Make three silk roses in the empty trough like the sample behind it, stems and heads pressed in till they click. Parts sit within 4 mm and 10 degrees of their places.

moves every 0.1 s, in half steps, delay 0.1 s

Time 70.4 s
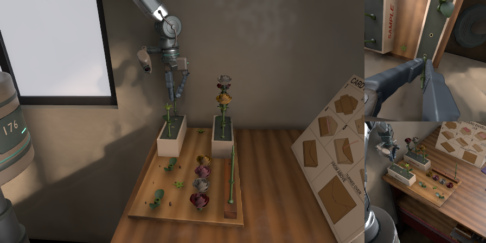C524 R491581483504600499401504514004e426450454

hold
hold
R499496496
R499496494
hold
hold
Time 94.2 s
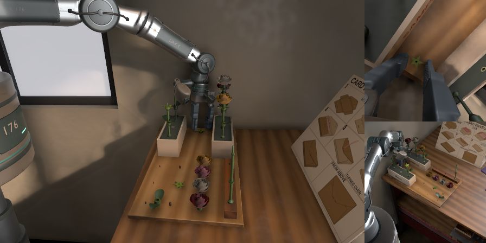C524 R510612480490599491405488472039e439502454

R496512498
R496506498
hold
hold
R497498496500500500490
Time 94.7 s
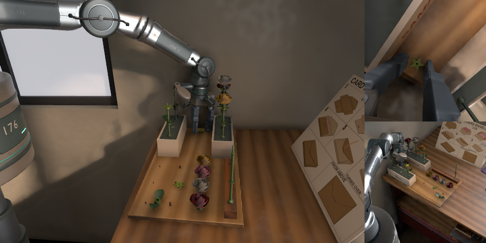C524 R511615481491599491405489472038e439506454

hold
hold
R495496497
hold
R495498497500500500496
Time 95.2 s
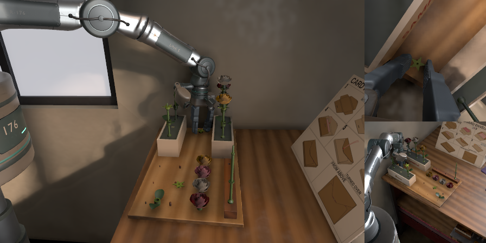C524 R511615481491599491405489472032e439506454

hold
hold
R495484497
R495466497
R490440497500502500500
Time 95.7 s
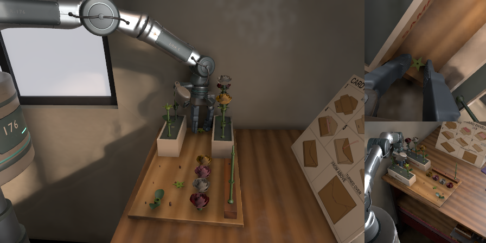C524 R511614481491599491405489472032e439505454

R483424498500504500500
R476408499500504500500
R470402499500506500500
R467400500500506500500
R467402500500506500500
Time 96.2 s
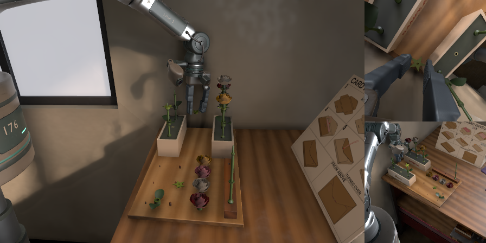C524 R505592481492599492403490476032e437480455

R465402500499506502500
R463402500499508502500
R461402500499508502500
R457406501500506500500
R449424500500506500500
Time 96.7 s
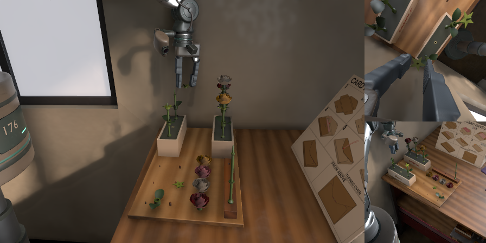C524 R496566481492599492402490483032e428454453

R444450502500506500500
R460502502499504502500
R479546500
R494556498499502502500
R499538497
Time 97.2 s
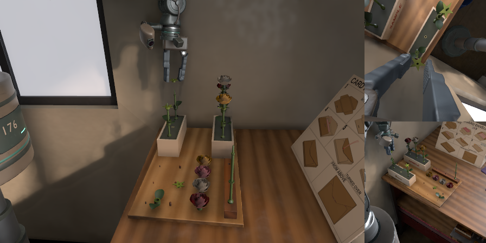C524 R486565482491599492401490486032e422444453

R497516497
hold
hold
hold
hold
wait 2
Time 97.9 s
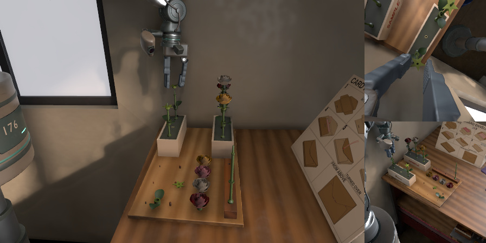C524 R487569482491599492401490487032e424447454

R499498497
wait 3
R498500499
R498504499498500499500
R498508499
R497506497
R497504497
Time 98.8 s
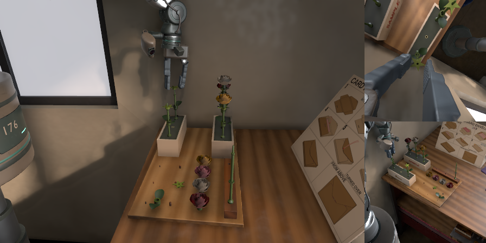C524 R487570482491599491401490487032e424448455

R499502497
R499502497
hold
hold
hold
R498502499498502499500
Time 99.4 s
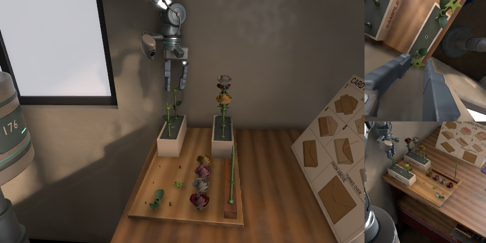C524 R487571482491599491401490487032e425449455

R498506499
R497510497498500499500
R497510497
R496508499
R498506499
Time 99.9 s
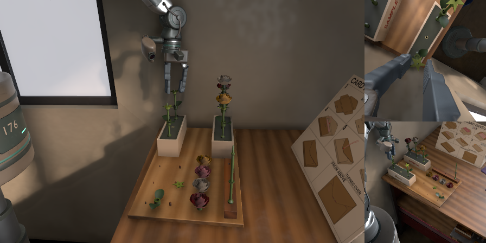C524 R487574482491599490401490488032e425451455

R499504497
hold
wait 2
R496498499500500500510
R496498499500500500508
hold
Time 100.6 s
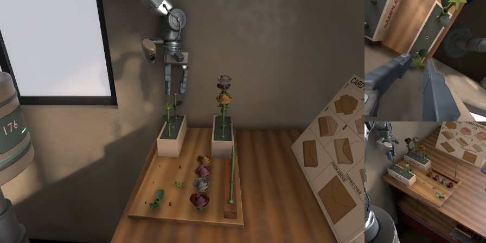C524 R487575482491599490401490488032e426452456

R499496497
hold
hold
hold
hold
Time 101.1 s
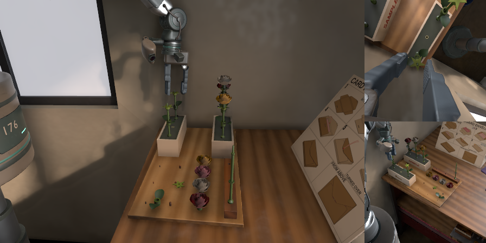C524 R487575482491599490401490488040e426452456

hold
R494494498
R490488497
R492474498
R499462491500500500513
R509464465503502499500
